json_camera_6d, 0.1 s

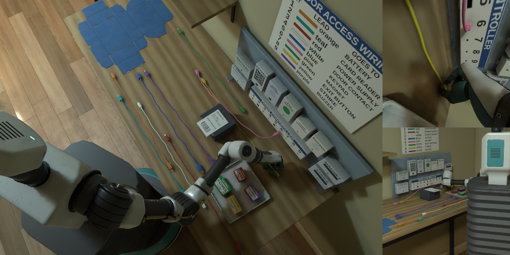R 353 187 1201, 41 81 42, 85 -51 15, 0, tips 15 37 124, 16 59 126, 7 44 70, -10 40 62, -21 40 56. Base. Camera 1216, -5 -36 -93
{"arm": {"position": [0.353, 0.187, 1.201], "rotation": [-0.341, -0.296, 0.892, 0.846, -0.511, 0.154], "gripper": 0.000, "thumb": [0.015, 0.037, 0.124], "index": [0.016, 0.059, 0.126], "middle": [0.007, 0.044, 0.070], "ring": [-0.010, 0.040, 0.062], "little": [-0.021, 0.040, 0.056]}, "base": [0.000, 0.000, 0.000]}

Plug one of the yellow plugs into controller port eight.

{"arm": {"position": [0.353, 0.187, 1.201], "rotation": [-0.342, -0.296, 0.892, 0.846, -0.510, 0.156], "gripper": 0.000, "thumb": [0.017, 0.053, 0.118], "index": [0.018, 0.042, 0.119], "middle": [0.007, 0.044, 0.067], "ring": [-0.010, 0.040, 0.059], "little": [-0.021, 0.040, 0.054]}, "base": [0.000, 0.000, 0.000]}
